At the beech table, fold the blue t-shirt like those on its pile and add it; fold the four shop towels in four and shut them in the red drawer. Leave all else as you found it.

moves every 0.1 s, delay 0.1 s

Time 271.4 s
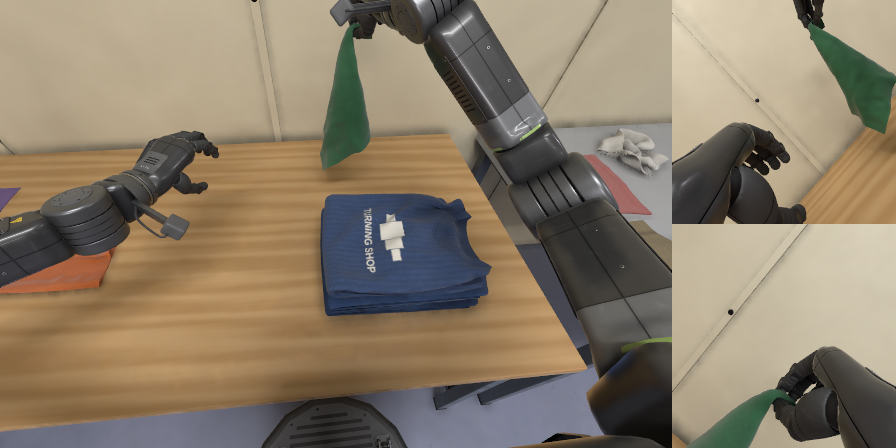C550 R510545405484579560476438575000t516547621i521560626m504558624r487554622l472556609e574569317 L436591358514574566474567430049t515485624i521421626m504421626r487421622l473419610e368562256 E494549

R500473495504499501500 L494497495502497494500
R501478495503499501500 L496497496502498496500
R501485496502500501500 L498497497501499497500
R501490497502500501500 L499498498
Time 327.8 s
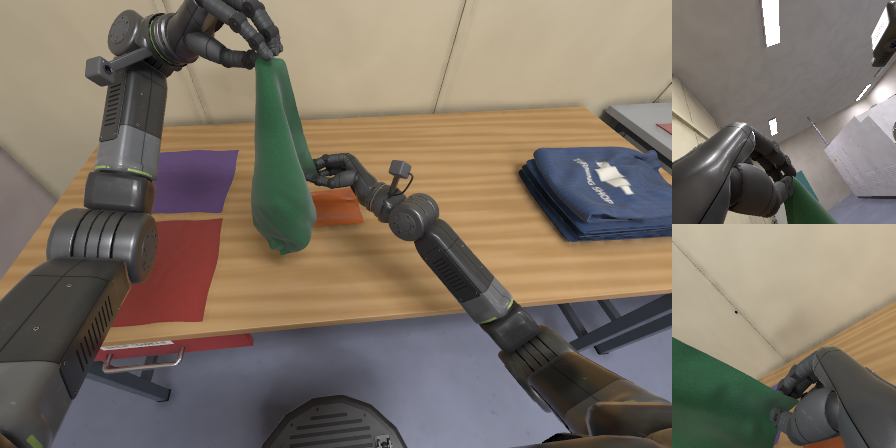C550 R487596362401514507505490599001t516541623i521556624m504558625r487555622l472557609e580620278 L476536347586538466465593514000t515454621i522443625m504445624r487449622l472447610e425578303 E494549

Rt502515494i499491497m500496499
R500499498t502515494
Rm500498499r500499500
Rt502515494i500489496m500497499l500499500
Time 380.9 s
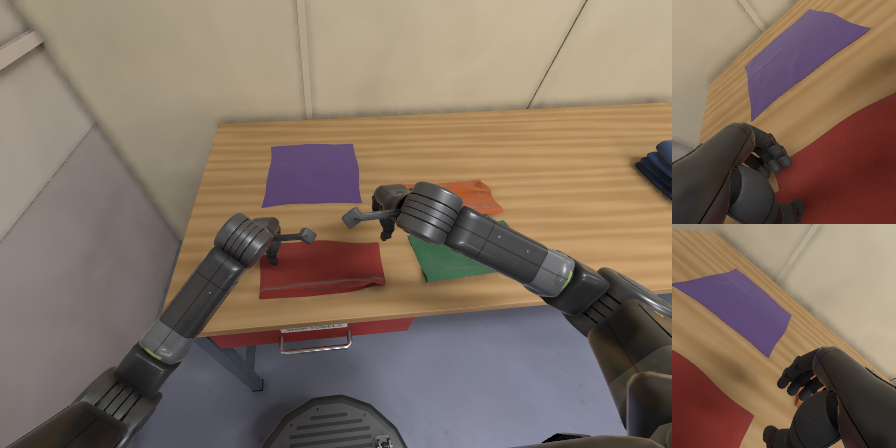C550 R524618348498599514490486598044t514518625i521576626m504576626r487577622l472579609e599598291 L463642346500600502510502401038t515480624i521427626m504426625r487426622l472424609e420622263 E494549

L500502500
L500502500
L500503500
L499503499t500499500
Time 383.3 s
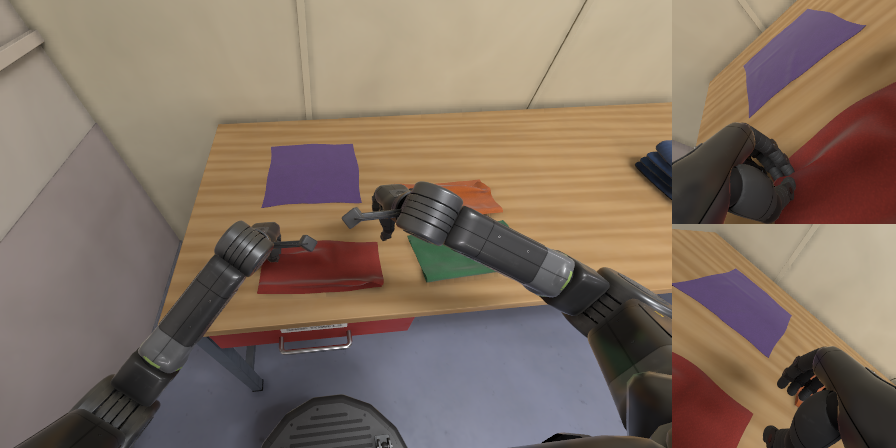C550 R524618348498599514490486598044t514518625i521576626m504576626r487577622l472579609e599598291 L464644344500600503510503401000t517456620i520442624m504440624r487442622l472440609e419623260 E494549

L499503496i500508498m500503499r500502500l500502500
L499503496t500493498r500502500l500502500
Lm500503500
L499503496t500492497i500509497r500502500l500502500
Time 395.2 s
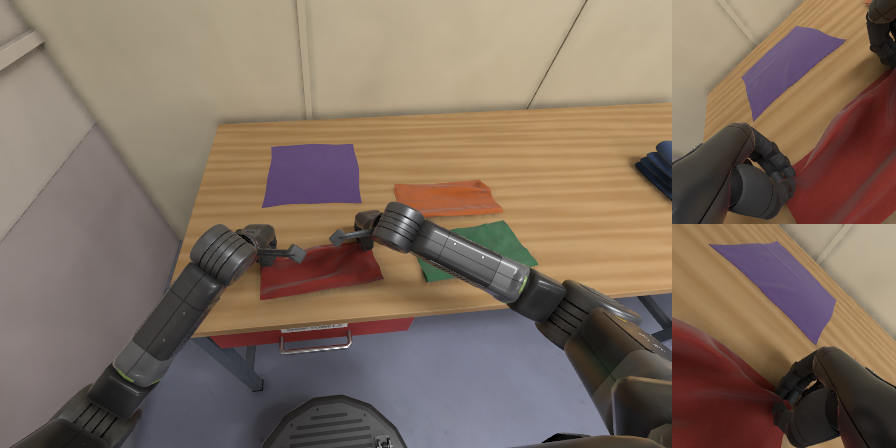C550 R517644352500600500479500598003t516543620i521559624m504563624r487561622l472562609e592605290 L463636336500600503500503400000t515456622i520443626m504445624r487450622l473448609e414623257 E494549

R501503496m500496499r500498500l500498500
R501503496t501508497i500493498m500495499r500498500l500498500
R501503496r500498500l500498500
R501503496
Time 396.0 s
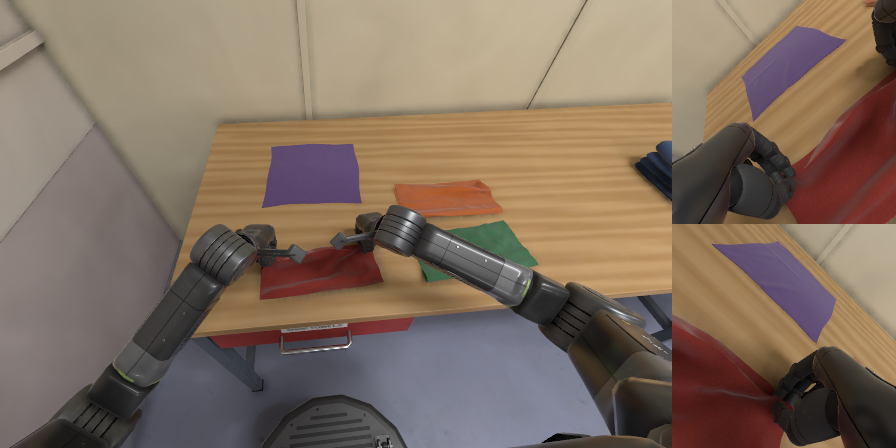C550 R517644350499600500479500598000t516543621i521558624m504558624r487557622l472559609e593605289 L463636336500600503500503400000t515456622i520443626m504445624r487450622l473448609e414623257 E494549

R501503497t501509496i500492497m501497499r500498500l500499500
Rl500499500
hold
hold
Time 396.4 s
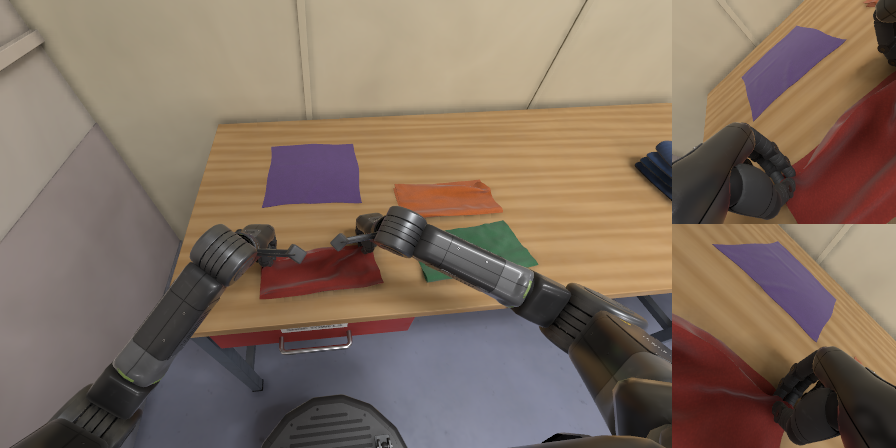C550 R518644349499600500479499598000t517544621i521558624m504558624r487555622l472557609e593605289 L463636336500600503500503400000t515456622i520443626m504445624r487450622l473448609e414623257 E494549

hold
R500500498
R500497497 L500498499
R500493496 L500497499
R500489496 L499495498499500500500
R500485495500500499500 L499493497498500500500
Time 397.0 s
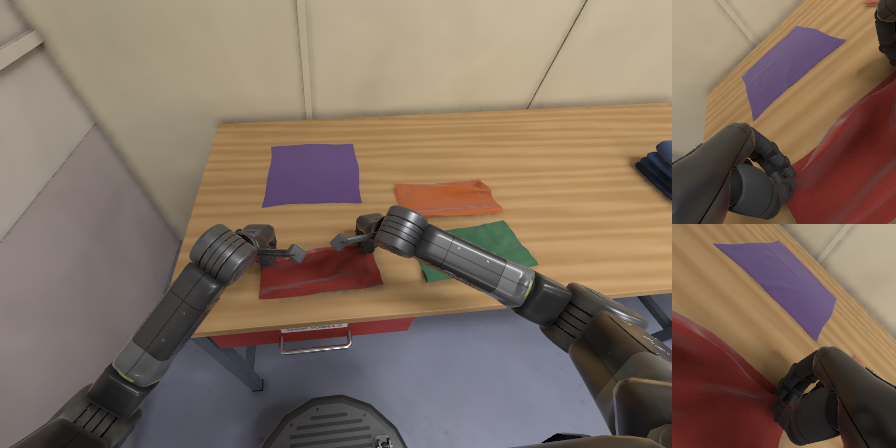C550 R518643348500600500479500598000t517544621i521558624m504558624r487555622l472557609e593605289 L463636336500600503500503400000t515456622i520443626m504445624r487450622l473448609e414623257 E494549

R501483493 L499492496498500500500
R501481490499500499500 L500491495498501500500
R501480488 L500489493497501500500
R501480486498499500500 L500486491
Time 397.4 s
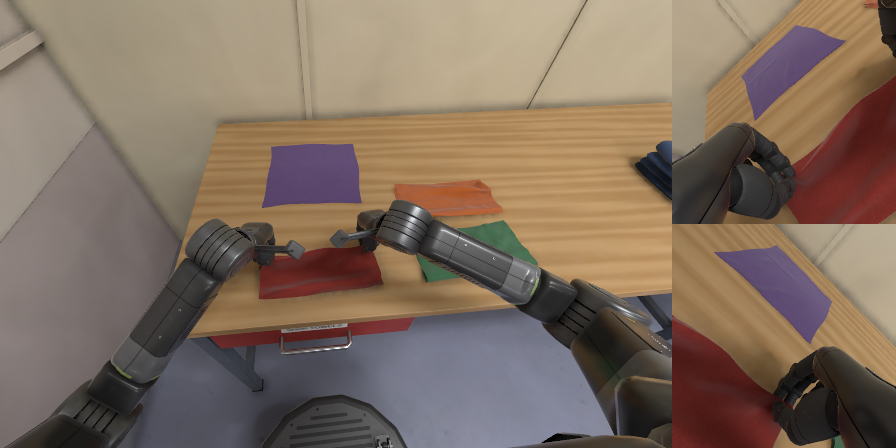C550 R518637346501600499479501598000t517544621i521558624m505558624r487555622l472557609e594603290 L462633334500600501499501400000t515456622i520443626m504445624r487450622l473448609e414622259 E494549

R501480485497499500500 L500485489498501500500
R501479483497499499500 L500485488497501500500
R501480482498499499500 L500485487497501500500
R502483481498499499500 L501487485497501500500
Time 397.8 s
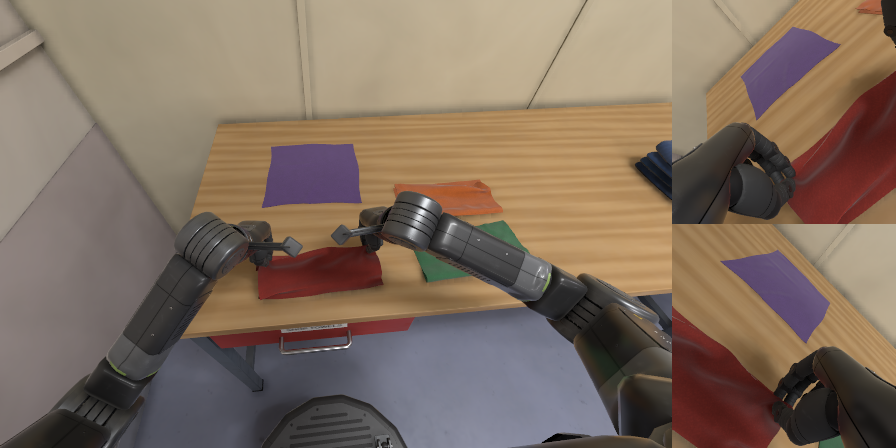C550 R518629340501600496478504597000t517544621i521558624m505558624r487555622l472557609e595601291 L462628330500600497498497400000t515456622i520443626m504445624r487450622l473448609e414621261 E494549

R502486480497499499500 L501489484498501501500
R502490480497498499500 L501492483497501501500
R502495480497498499500 L501495483497502500500
R502498480497498499500e505498498 L502498483497502500500
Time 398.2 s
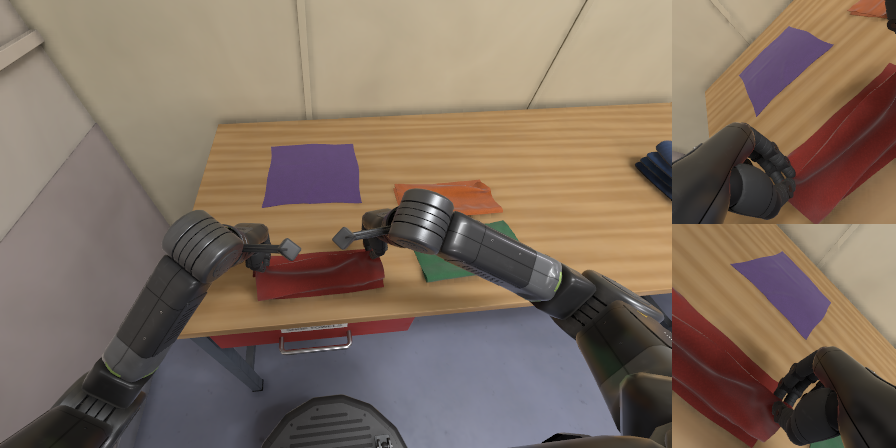C550 R519623332502600493476507597000t517544621i521558624m505558624r487555622l472557609e596600292 L463624324499600494497494400000t515456622i520443626m504445624r487450622l473448609e415621262 E494549

R501499479496498499500 L502500482496503500500
R501500478496497499500 L502501480495503500500
R502502478496497499500 L502502480496503500500
R502503478496497499500 L501503480496502501500
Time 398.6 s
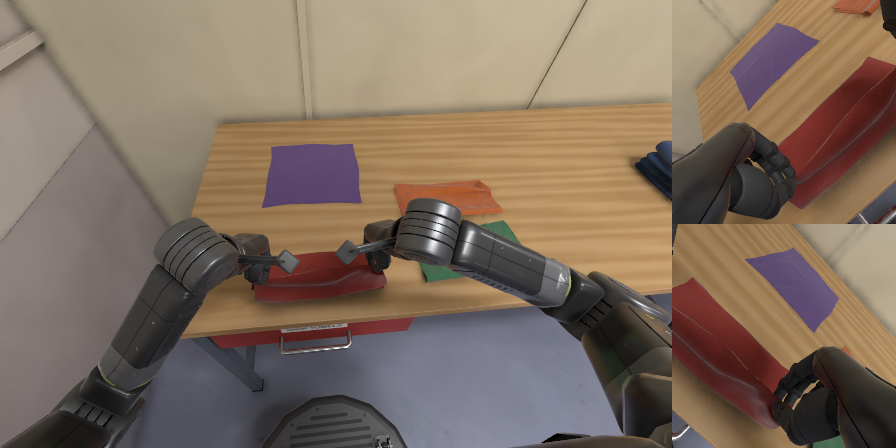C550 R520623323504599489473512596000t517544621i521558624m505558624r487555622l472557609e597600291 L464623317499599489493489401000t515456622i520443626m504445624r487450622l473448609e415622260 E494549

R502503480496498499500 L502503481497502501500
R501503484 L501503484497502500500
R501503487498499499500 L501503488
R500502491498499499500 L500502492498501500500
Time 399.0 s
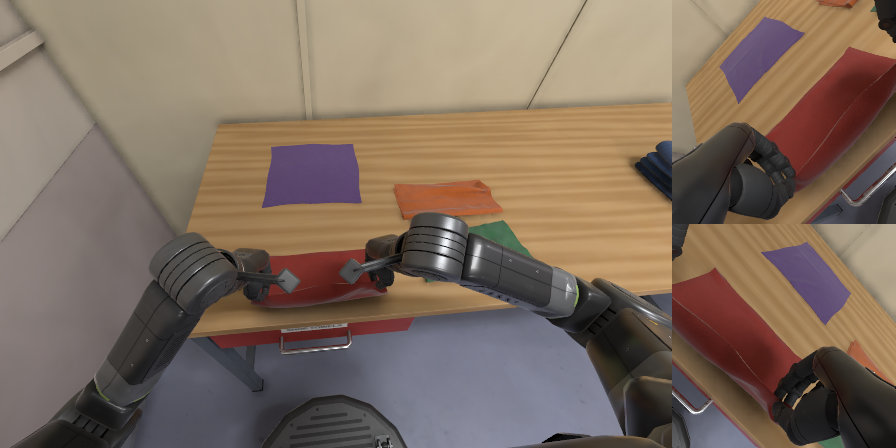C550 R521624316505599484471517594000t517544621i521558624m505558624r487555622l472557609e598601289 L464625309498599485490485402000t515456622i520443626m504445624r487450622l473448609e414623257 E494549

R500501495 L500502495
L500501497
L500500499
hold
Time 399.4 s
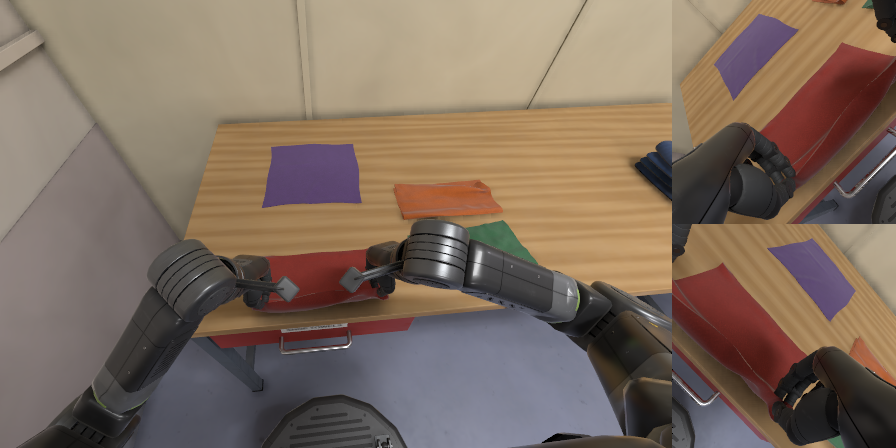C550 R521625313506598483470518594000t517544621i521558624m505558624r487555622l472557609e599602288 L465626307498599483489483402000t515456622i520443626m504445624r487450622l473448609e414624255 E494549

hold
hold
R499499502 L499499502
R499500504501500501500 L499500504501499500500
R499500509503501501500 L499501509503498500500
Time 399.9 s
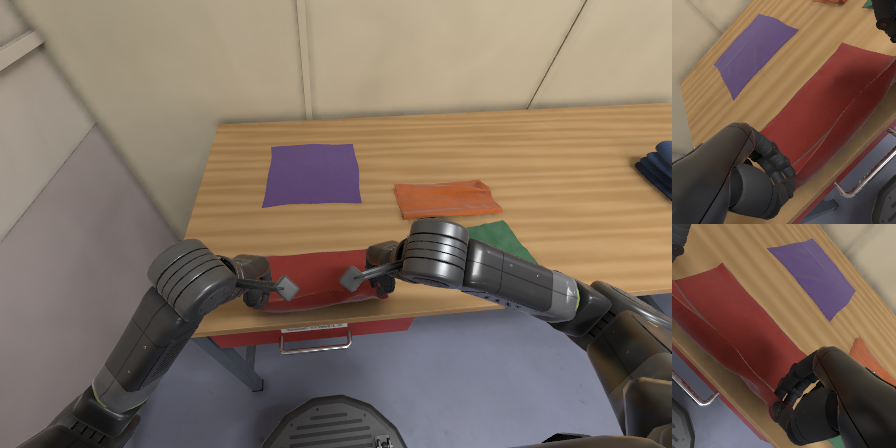C550 R521625314506598483470518594000t517544621i521558624m505558624r487555622l472557609e598602288 L464626307498599483489483402000t515456622i520443626m504445624r487450622l473448609e414624255 E494549

R499501513504503501500 L499501513504497500500
R498502518505504502500 L498502517504497499500
R498505520505504502500 L497503520505496499500
R499506520505504502500 L497505520505496500500
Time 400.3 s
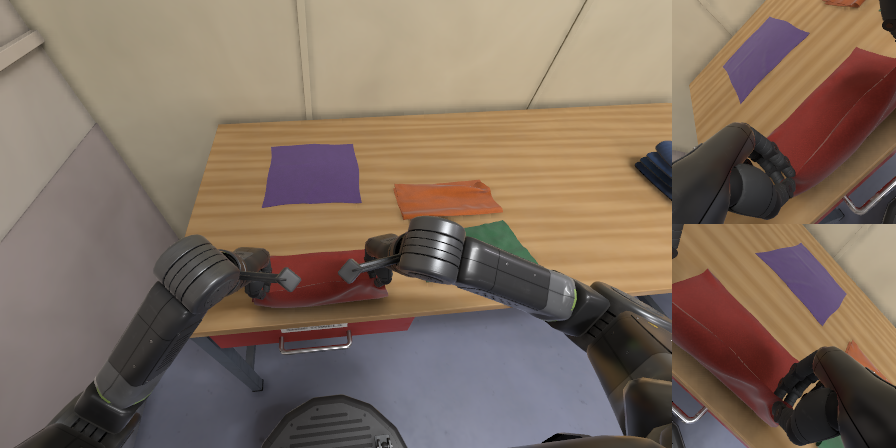C550 R520626320503599488473512596000t517544621i521558624m505558624r487555622l472557609e599602288 L464627313499599488493488401000t515456622i520443626m504445624r487450622l473448609e414623256 E494549

R498508520505503501500 L498507520504496500500
R498511519504503501500 L498511519504497500500
R498513518503503501500 L498513519504497500500
R499515517503503501500 L498515517503497500500
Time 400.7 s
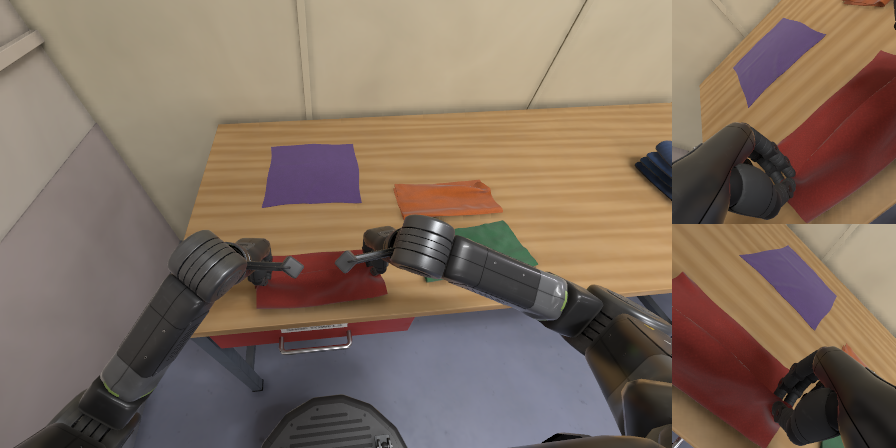C550 R520630328501600493478507597000t517544621i521558624m505558624r487555622l472557609e598603287 L463630321500600494498494400000t515456622i520443626m504445624r487450622l473448609e414623256 E494549

R499516516503503501500 L498516516503497500500
R499517514504502501500e499503497 L498517515504498500500
R499517513504502501500e499503497 L498518513504498500500
R499515511504502500500e499504497 L498516510504497500500
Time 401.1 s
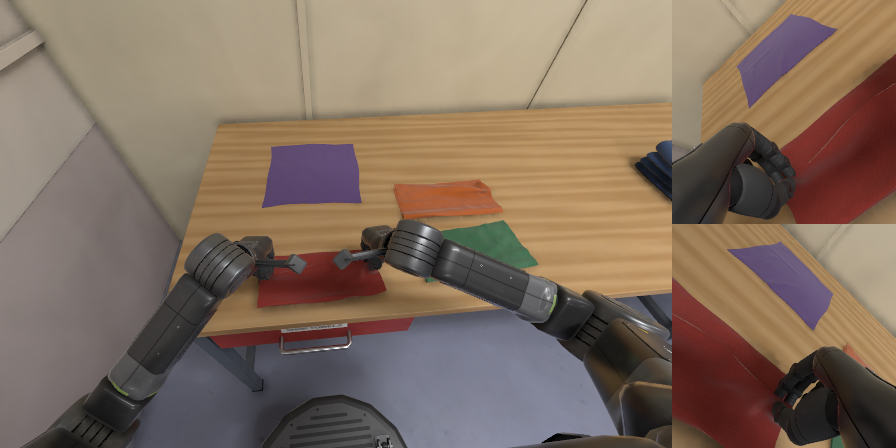C550 R519637334500600498481502598000t517544621i521558624m505558624r487555622l472557609e597605286 L462637328500600498502498400000t515456622i520443626m504445624r487450622l473448609e414624254 E494549

R499513508503502500500 L499514508504498500500
R499510505503502500500 L500509505503499500500
R500506503 L499506503502499500500
hold
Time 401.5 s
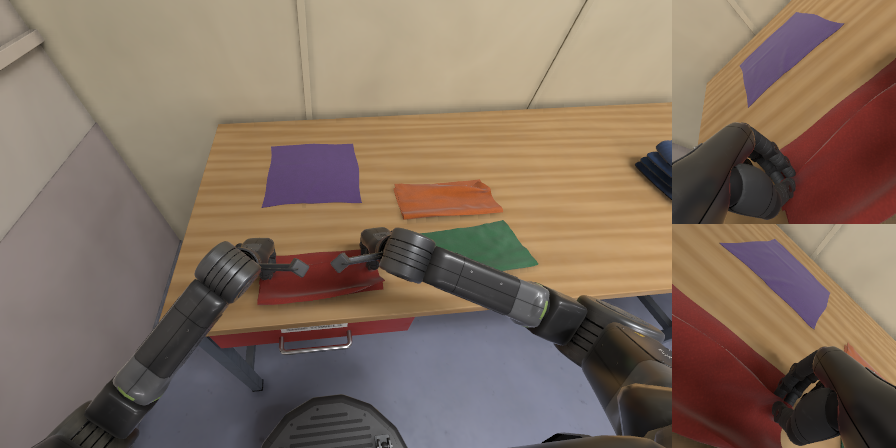C550 R519642338500600502484498599000t517544621i521558624m505558624r487555622l472557609e597606285 L462642331500600502504502400000t515456622i520443626m504445624r487450622l473448609e414625252 E494549

R500500500
hold
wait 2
R499498500501500501500 L500498500501500500500
R499496500502500501500 L500496500503500500500
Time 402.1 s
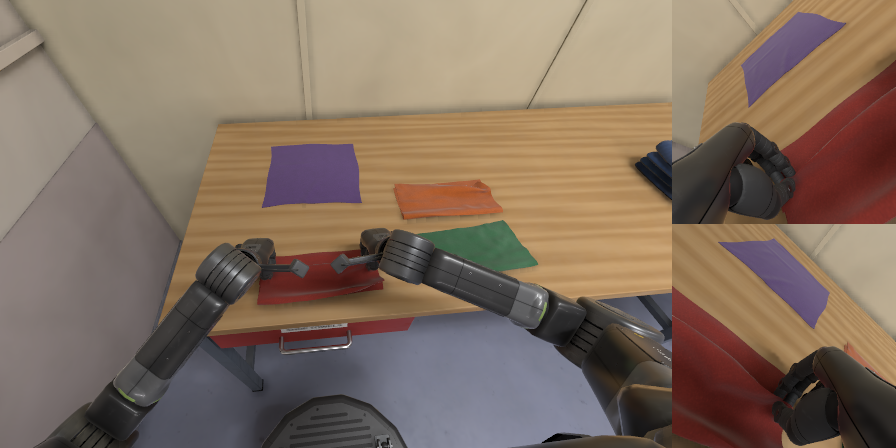C550 R519643338500600502484498599000t517544621i521558624m505558624r487555622l472557609e597607284 L462643332500600503505503400000t515456622i520443626m504445624r487450622l473448609e414625251 E494549

R500492500505500501500 L500493500505500500500
R500488500507500501500 L499489500507500500500
R500486500509500501500 L499486500509500500500e493498495
R500486501511500502500 L499485501511500500500
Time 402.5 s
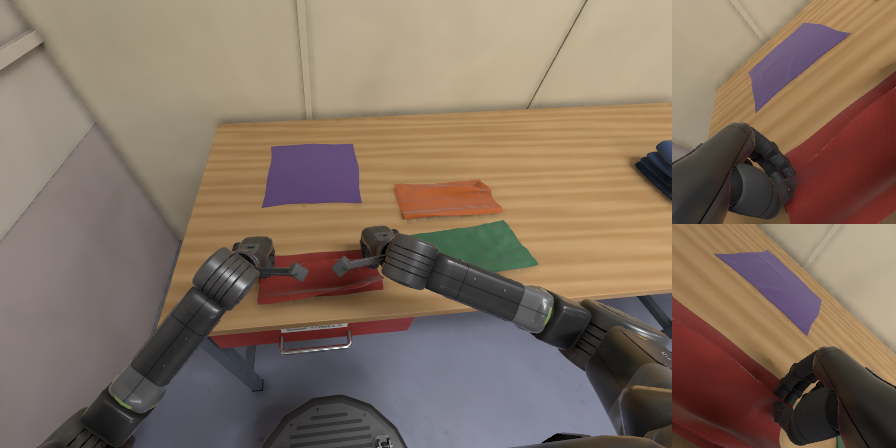C550 R519640338498600508484492598000t517544621i521558624m505558624r487555622l472557609e598607283 L462640332500600509505509401000t515456622i520443626m504445624r487450622l473448609e414625250 E494549

R500488502514500502500 L499488502513500501500
R500492503515500502500 L499492503515500501500
R500495505516500503500 L499495505517500501500
R499498507517500503500 L499497507517500500500
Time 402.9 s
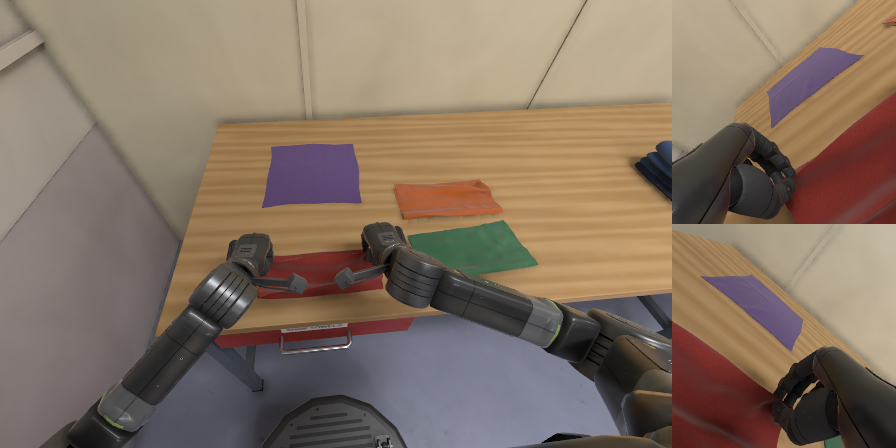C550 R519635340495596528484471594000t517544621i521558624m505558624r487555622l472557609e600607280 L461635334498596529505529404000t515456622i520443626m504445624r487450622l473448609e411625246 E494549

R499499508517501503500e503505488 L499499508517500500500t502487495
R499499507516501503500 L499500507517500501500
R500500505515500502500 L499501505515500501500
R500503502513500502500 L500503502512500500500
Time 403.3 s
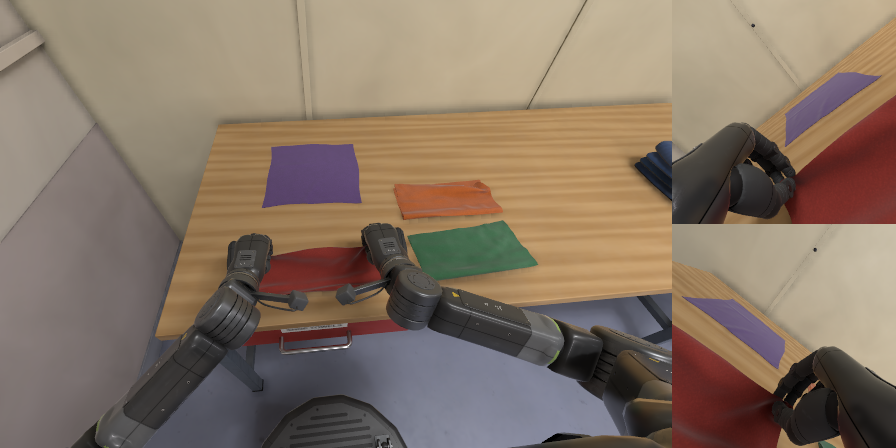C550 R519634344492586550487450585000t517544621i521558624m505558624r487555622l472557609e601610275 L461635338497586551504551414000t515456622i520443626m504445624r487450622l473448609e410626238 E494549

R500510500507500501500 L500510500
R499516498499500500500 L500516498500500500500
R500515497492500499500 L500515497493500500500
R500510496488500498500 L500509497488500500500e496498512
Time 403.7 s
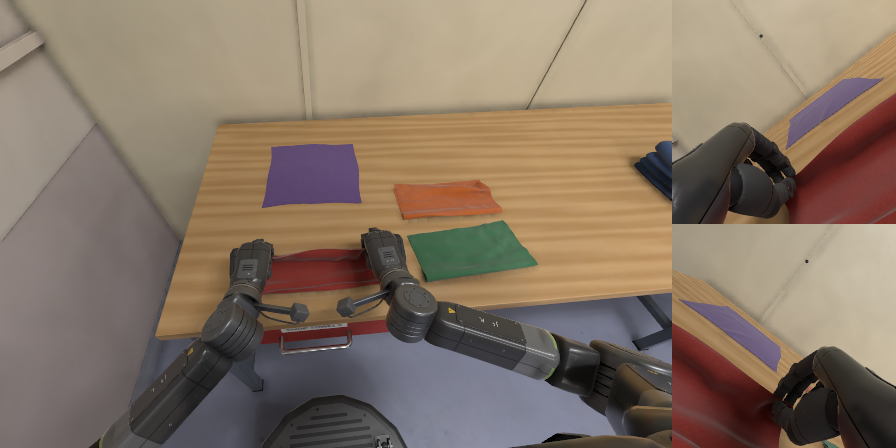C550 R518639344491583555487444582000t517544621i521558624m505558624r487555622l472557609e601612271 L461639338497583556504556417000t515456622i520443626m504445624r487450622l473448609e411627233 E494549

R500505496485500497500 L500505496485500499500e495497518
R500504495484500497500 L500504495483500499500e497497518
R500502494485499498500 L501503494484500499500e500497517
R500501494486499498500 L501501494486500500500
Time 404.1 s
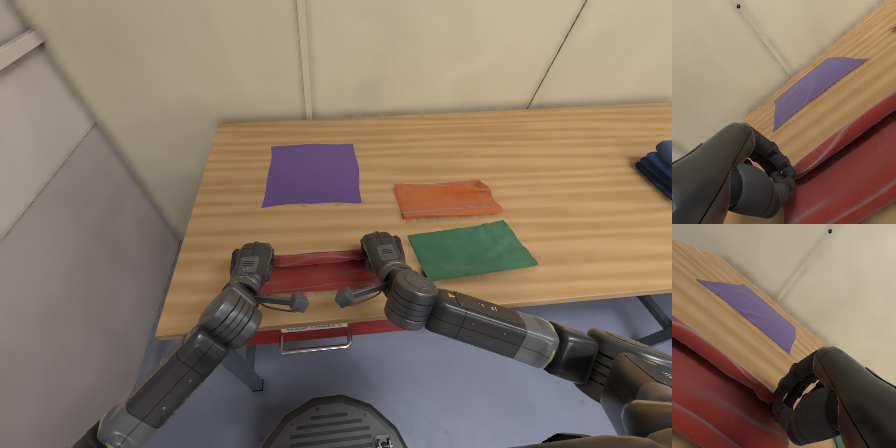C550 R519642341494593537485462592000t517544621i521558624m505558624r487555622l472557609e601611274 L461642335498593538505538407000t515456622i520443626m504445624r487450622l473448609e410626238 E494549

R500500494489500498500 L501501494489500500500
R500499496491500498500 L500500495491500500500
R500500497494500499500 L500499497494500499500
R500499498496500499500 L500499498496500500500
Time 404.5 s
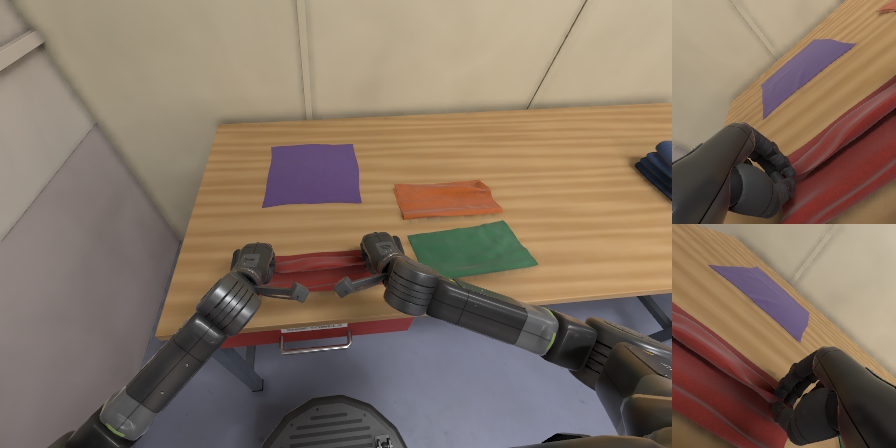C550 R519642339496597523484477596000t517544621i521558624m505558624r487555622l472557609e600609278 L462642332499597523505523403000t515456622i520443626m504445624r487450622l473448609e411626243 E494549

L500499499498500500500
hold
hold
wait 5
R499500501497500500500 L499499501497500500500
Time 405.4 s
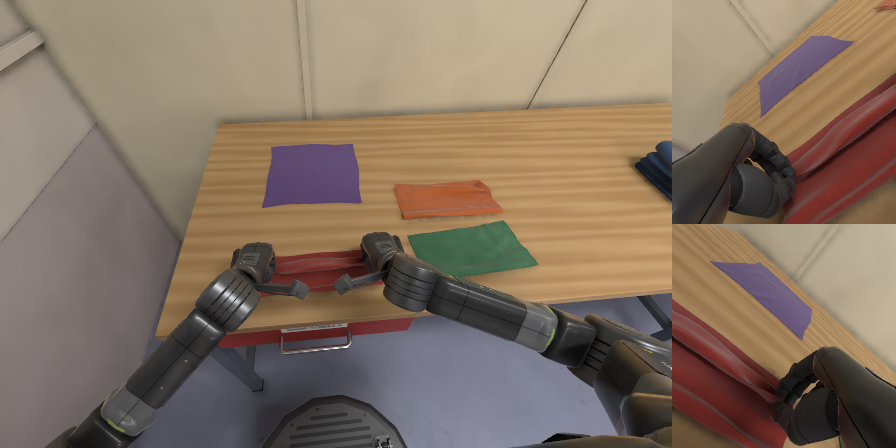C550 R519642338497598521484479597000t517544621i521558624m505558624r487555622l472557609e599609279 L462642332499598521505521402000t515456622i520443626m504445624r487450622l473448609e411625244 E494549

R499499501493500499500 L500499502493500500500
R499499503489500498500e495493515 L500499503489500499500
R500499504486500498500 L499500504485500499500
R500500504484500497500 L499499504483500499500
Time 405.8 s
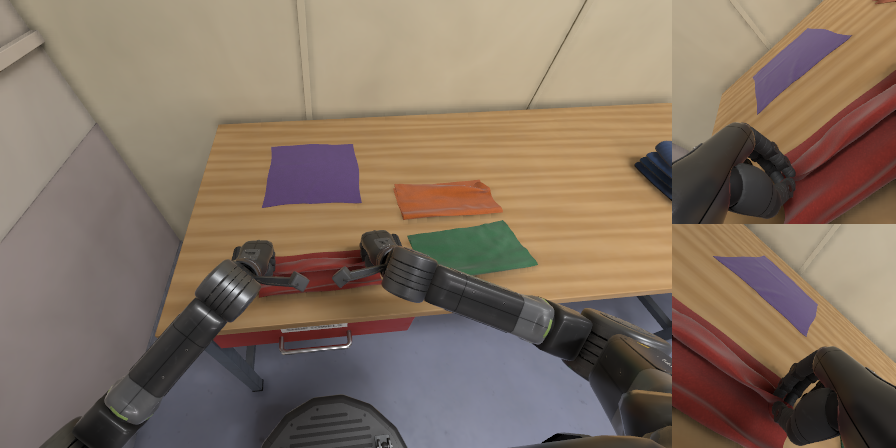C550 R519642338498599512484488598000t517544621i521558624m505558624r487555622l472557609e598608282 L462642332499599513505513401000t515456622i520443626m504445624r487450622l473448609e412625248 E494549

R500499503484500497500 L499499504484500500500
R499499503486500498500i499492498 L500499503487500500500
R500499502490500499500 L499499502490500500500
R500499500495500499500t500510496
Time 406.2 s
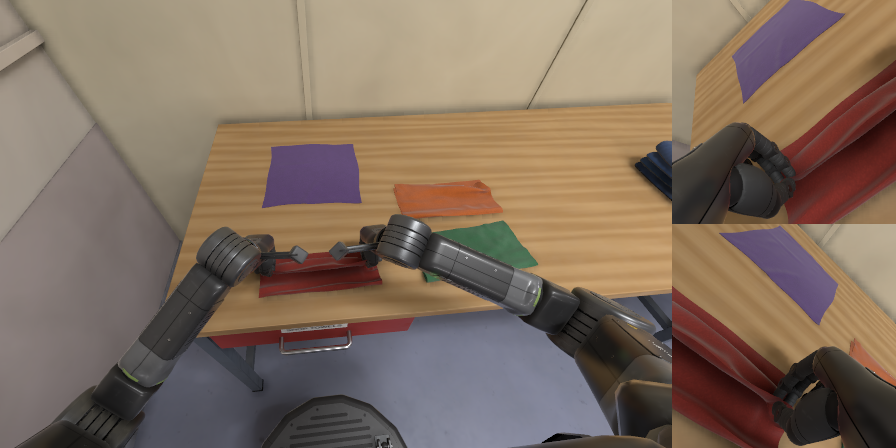C550 R519642339501600491484509598000t517544621i521558624m505558624r487555622l472557609e594605288 L462642333500600491505491401000t515456622i520443626m504445624r487450622l473448609e416623257 E494549

Ri500492497m500497499l500499500 L500499499498500500500
L500499499
R500499500500500500500t501511496r500499500
Ri499492497
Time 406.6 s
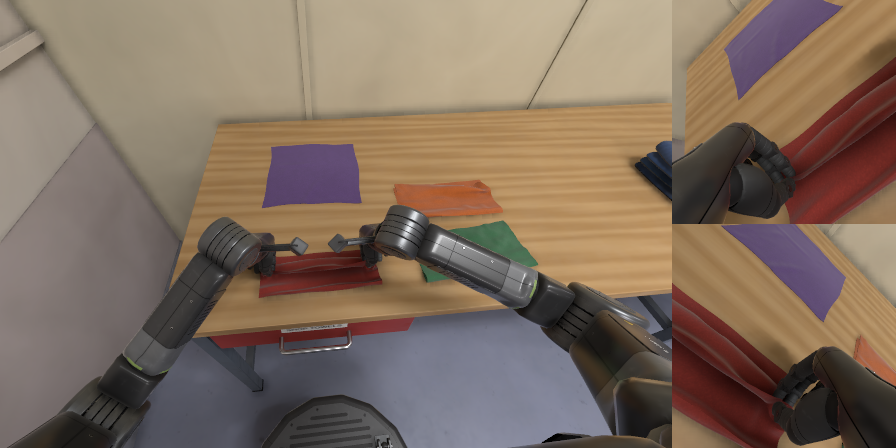C550 R519642339502599487484514598000t516543621i521557625m504557624r487555622l472556609e593605289 L462642333500599486505486401000t515456622i520443626m504445624r487450622l473448609e416623260 E494549

hold
Ri499491497m500496499
hold
R500500499l501499500 L500500499
R500501499 L500501499
R500501499t501512496
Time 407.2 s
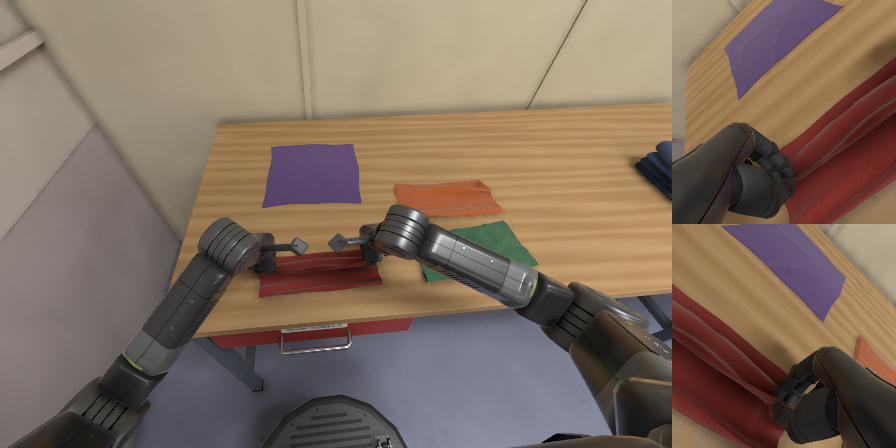C550 R519643339502599486484514598000t516544622i521557625m504557624r487554622l472556609e593605289 L462642333500599486505486401000t515456622i520443626m504445624r487450622l473448609e416623259 E494549

R500501499r500499500 L499501499
R500501499i500490497m500496499
Rt501512495m500495499l500499500
R500501500t501510496r500499500
Rt500507497i499492497m500496499 L500501501t501492497i500510497m500502499r500499500l499499500
R500501501t500505498i499493498m500497499r500499500l500499500 L499500502t500502501i500503499m500498501r500494500l500494500
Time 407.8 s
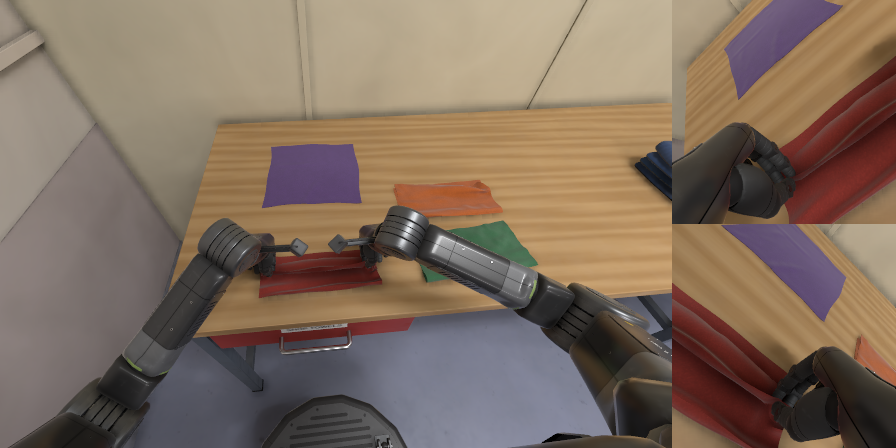C550 R519643339502599487484513598000t517544622i522557625m504556625r487552622l473554609e593605289 L462643333500599487505487401000t515456622i520443626m504445624r487450622l473448609e416623259 E494549

R500499501t499502499i499495498m500499499r500501500l500501500 Lt500509502i500498500m500496501r500492500
R500498501t499496501i500499499m500501500r500505500l500505500 Lt499510502m500495501r500492500l500494500
R500497501t499492502i500502500m500503501r500507500l500506500 Lt500509502i500496500l500495500
Rt499492502m500503501r500506500l500506500 L500500500t500503501m500496501
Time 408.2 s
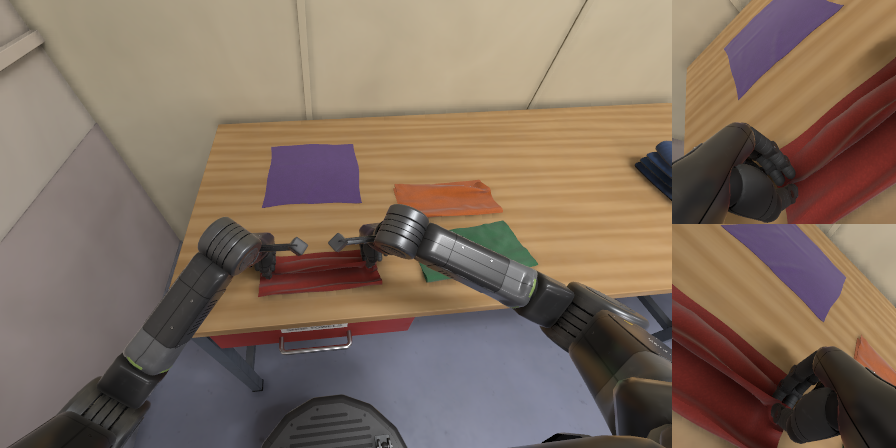C550 R519643339502599486484514598001t516541623i521556625m504557625r487555622l473557609e593605289 L461643333500599486505486401007t515465624i521443625m504443625r487442622l473441609e416623260 E494549

Rt499494502i500503501 Li501497500
Rt500496500i500503500m500503500r500503500l500504500 Lt500501500i501495500m500494501r500497500l500497500
Rt500497500i500503500m500503500r500503500l500503500 Li501495500m500494501
R500500500 Li500495500m500494501
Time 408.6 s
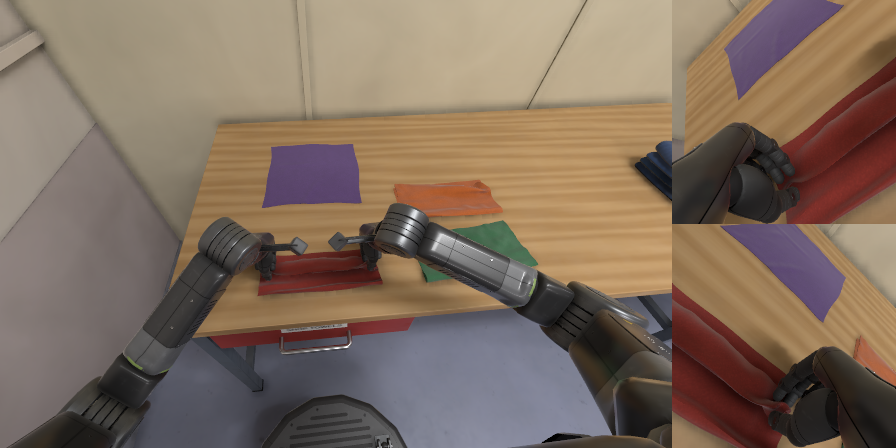C550 R519642340502599486484514598012t515533625i521560625m504560625r487560622l473562609e593605290 L461643333500599486505486401012t515467625i521439625m504440624r487439622l473437609e416623260 E494549

R500501500 Lm500495502
Rt500498500i500502500m500502500r500502500l500502500 Lt500503500i500495501m500493502r500498500l500497500
R500501499t500497500i500503500m500502500r500503500l500503500
Rt500498500m500502500 L499500500i500496501m500493502
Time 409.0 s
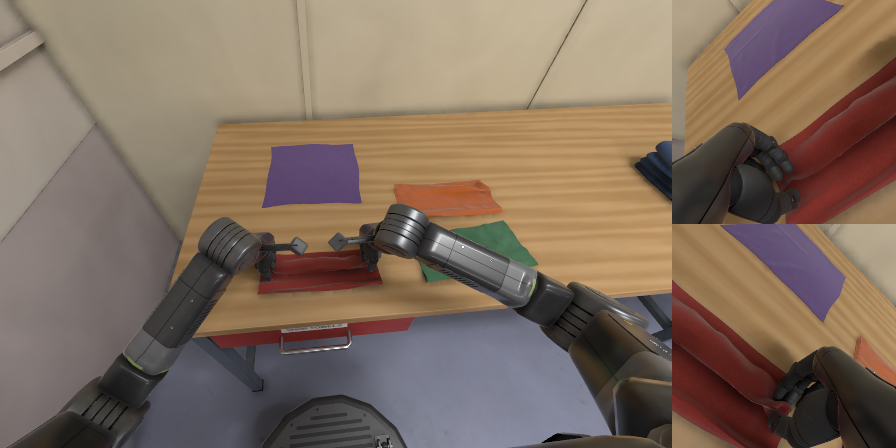C550 R519643340502599486484514598016t515531624i521562625m504563625r487563622l473565609e593605289 L461643333500599487505487401018t515469625i521435625m504437625r487437622l472435609e416623260 E494549

hold
R500501500t500498500i500502500m500502500r500502500l500502500 Lt500503499i499496500m500493501r500497500l500498500
Rt500497500i500503500m500503500r500502500l500502500
R500501500r500502500l500502500 L499500500m500494501l500498500
R500501500m500503501 Lt500501500
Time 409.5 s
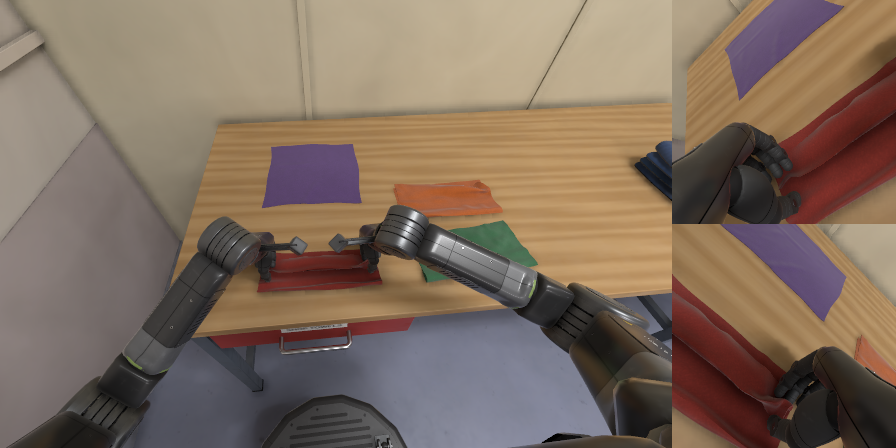C550 R519643340502599487484514598021t515528624i521564625m504564625r487566622l473568609e593605289 L461642333500599487505487401025t515472624i521432625m504432625r487434622l472432609e416623260 E494549

Ri500503501m500503501 Lt500496500i500501500m500499501r500503500l500503500
Lt501490498i500505499m500502499
Lt502483496i500509498m500505499
Rm500503501 Lt502485495i500508498r500502500
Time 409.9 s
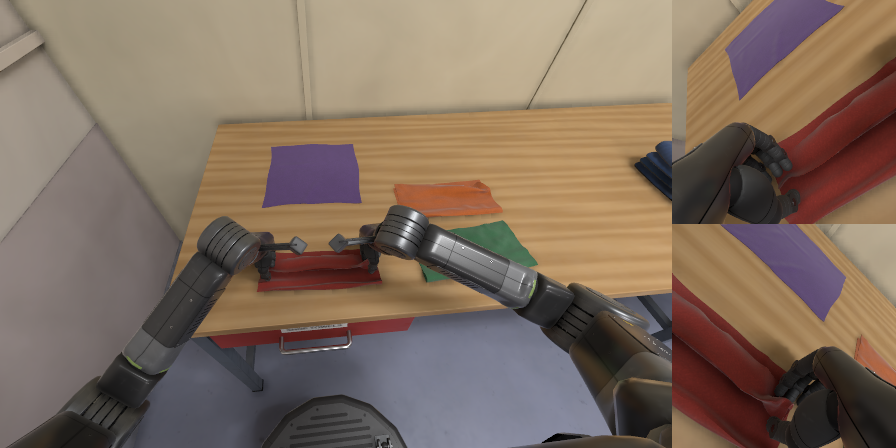C550 R519643340502599487484513598023t515527624i521565625m504566625r487567622l473569609e593605289 L461642333500599487505487401019t515467623i521434625m504433624r487436622l472434609e416623260 E494549

Rt500498500i500506501m500506501r500502500l500502500 L500500500t499511502i500495501m500497501r500495500l500494500
Rt500497500i500507501r500503500l500503500 L500500500
Rm500506501 Lm500494502
R500501500i500506500m500505501 Lm499495502
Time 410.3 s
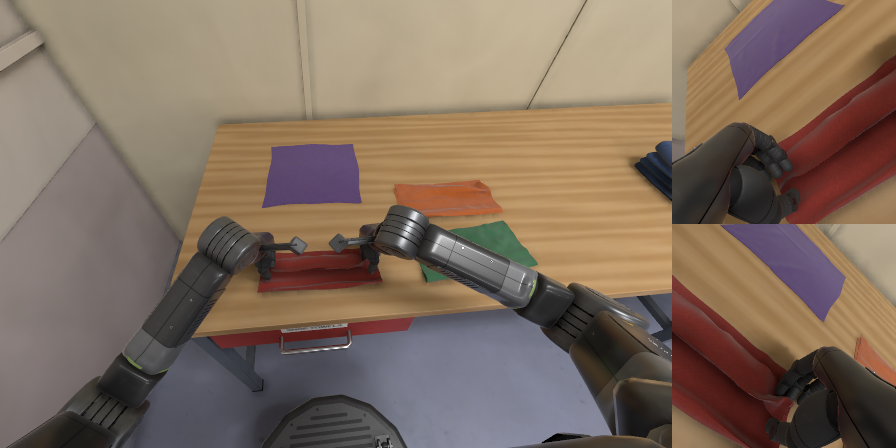C550 R519643340502599487484513598028t515525624i521568626m504569625r487569622l472571609e593605289 L461643333500599487505487401024t515472624i521433625m504433624r487432622l472429609e416623260 E494549

Rt500498500i500507500m500506501r500502500l500502500 L500501501t500504501i501496501m499494502r500498500l500498500
R500501501t500498500i500507500m500506501r500502500l500502500 Lt500503500i501495500m499493501r500497500l500498500
R500500501l500502500 Li501495500m500492501l500498500
L499501500
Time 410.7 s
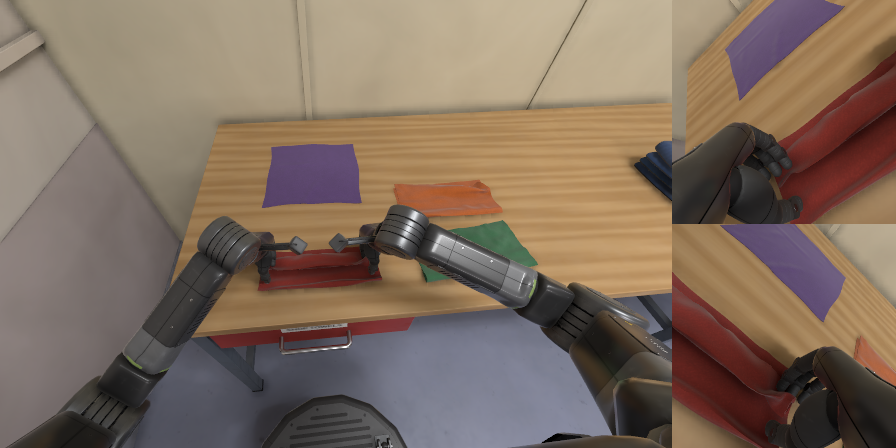C550 R519643340502599487484513598035t514523624i521573625m504572625r487571622l472573609e593605289 L461642334500599487505487401032t515477625i521430625m504430625r487429622l472427609e416623260 E494549

R500501500t501497500i501505500m500506500r500503500l500503500 L499500500t500503500i500495501m500492502r500498500l500498500
Li500495501m500492501r500497500l500497500
Rt500496500i501505500m500506500r500503500l500503500 Lt500504500i500495500m500491501l500497500
R500500500t500496500i500505500m500506500r500503500l500503500 Lt500504500i500494500m500491501r500496500l500496500
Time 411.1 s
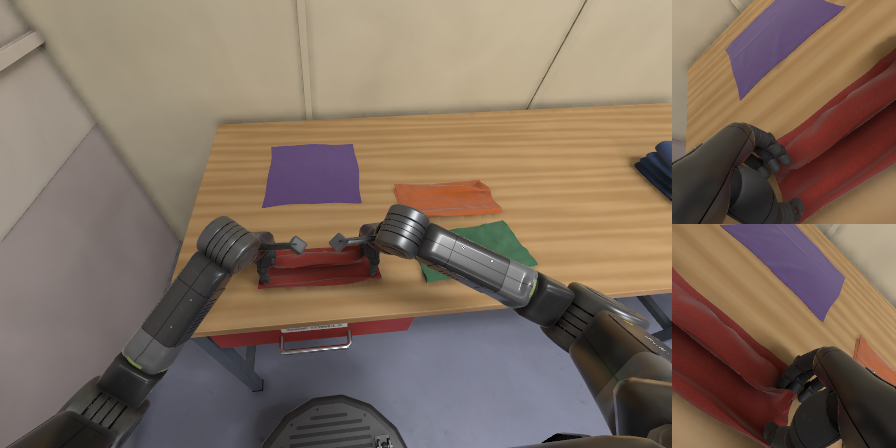C550 R519643340502599487484513598041t515521624i521577625m504577625r487574622l472576609e593605289 L461642334500599487505487401039t514479624i521425626m504425625r487426622l472424609e416622260 E494549

Ri500504500 L499501501
R500501501i500502500m500503501
Rt500502500i500502500m500503501r500499500l500499500
Rt500508499i499497500m500499500 L500501500i500499500m500497501
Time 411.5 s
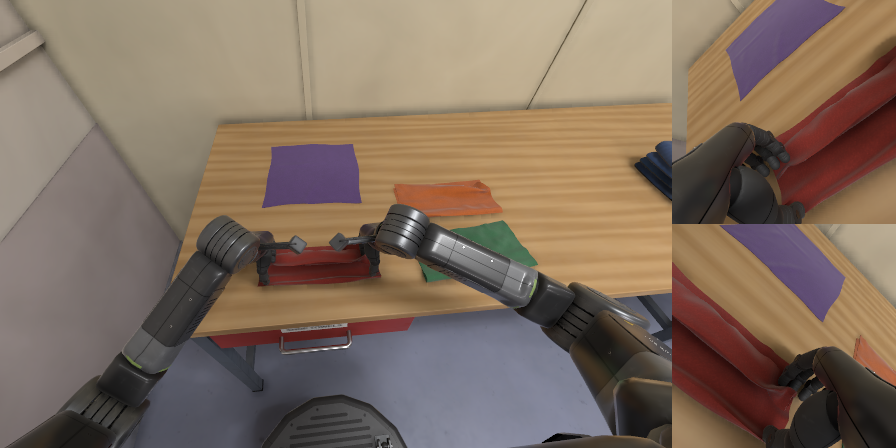C550 R519643340502599487484513598047t515517624i521580625m504580625r487577622l472578609e593605289 L461642334500599487505487401047t514483624i521421626m504421625r487423622l472421609e416622260 E494549

R500501500t501513498i499494500m500498500 Li500501500
Rt501515497i500492500m500497500r500499500l500499500 Lm500498501
Rt500493501i500499501m500497501r500501500l500502500 Li500502500
Rl500502500 Lm500499501
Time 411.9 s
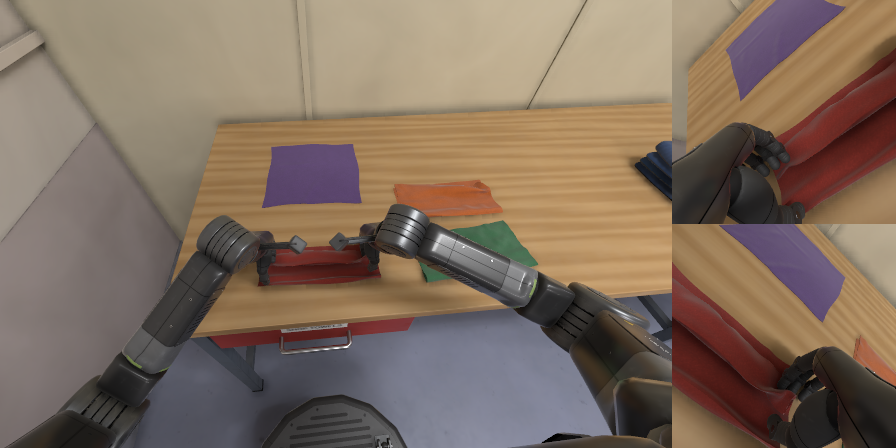C550 R519643340502599487484513598030t516531622i521574625m504577625r487575622l472577609e593605289 L461642334500599487505487401046t514483624i521421626m504421625r487423622l472421609e416622260 E494549

Ri500503500m500499501
Li499502500m500499501
R500500499i500503500 L499500500
R501496499500500500500 L499496499500500499500m500500501
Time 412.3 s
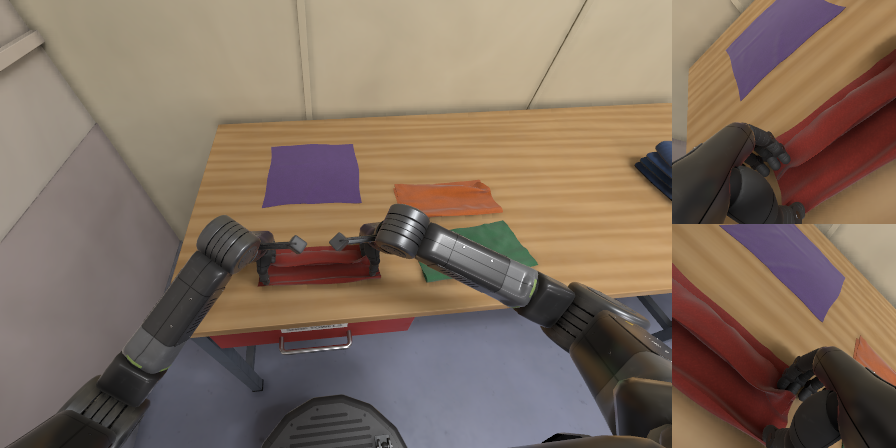C550 R519643340502599487484513598043t515518625i521576625m504576625r487576622l472579609e593605289 L461642334500599487505487401045t514483624i521423626m504422625r487423622l472421609e416622260 E494549

R501491499501500500500 L498490499501500499500i500501500
R503483501503499500500 L496484499503501500500i501500500
R506479502505498501500i500499500 L493480500505502500500m500502499
R510478504506495501500m500501500 L489480503505504500500
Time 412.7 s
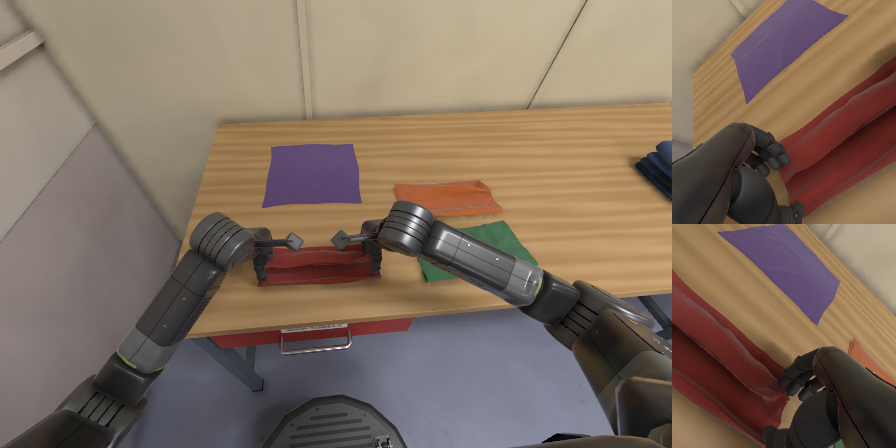C550 R521638340502599490483511598044t515517625i521578626m504576626r487576622l472579609e594604289 L460638334501599490504490401045t514483624i521424626m504422626r487423622l472421609e415622260 E494549

R513480508505493501500 L485482506505507499500
R516483513504492501500 L481484510505508499500
R518486516504492501500 L478486512504508500500
R516490515503494501500 L481490511503506500500
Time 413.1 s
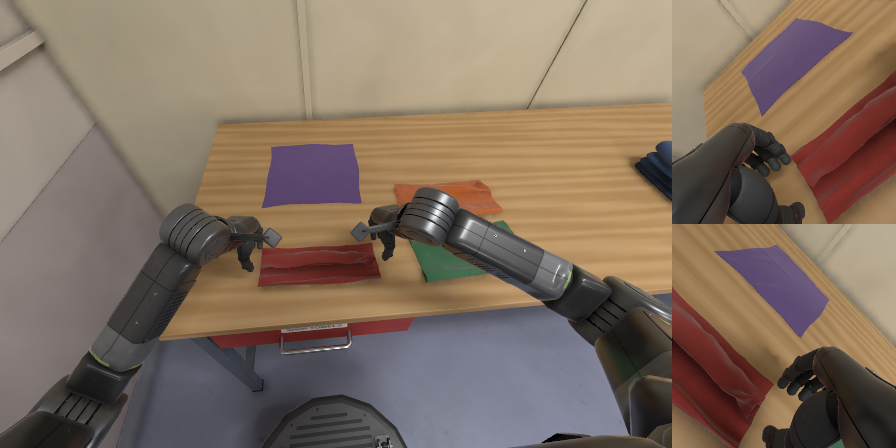C550 R526631344501600496474504596044t515517625i521577626m504577626r487576622l472579609e601599289 L453631337501600497495497400044t514483624i521424626m504423625r487423622l472421609e410619260 E494549

R513494512502496501500 L485493508503504500500
R507497506 L492497504
hold
R500499499501500500500
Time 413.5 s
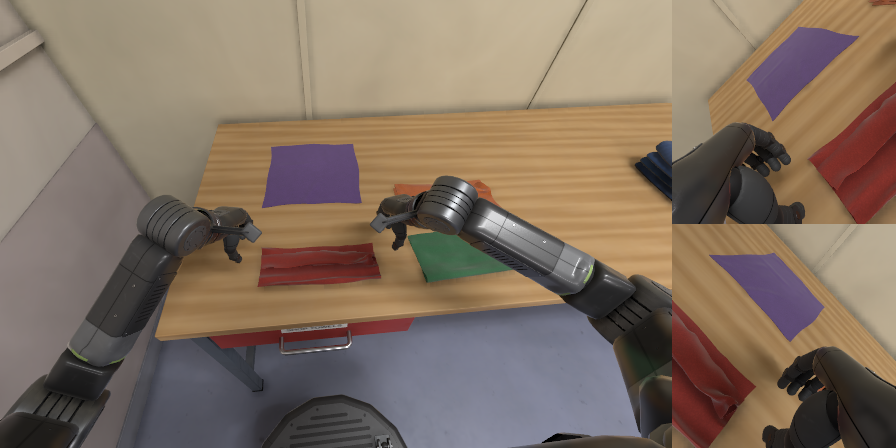C550 R530629349500600499469501595044t515517625i521577626m504577626r487576622l472579609e605596287 L448629340500600500490500401044t514483624i521424626m504423625r487423622l472421609e405617260 E494549

hold
hold
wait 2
L500499498
hold
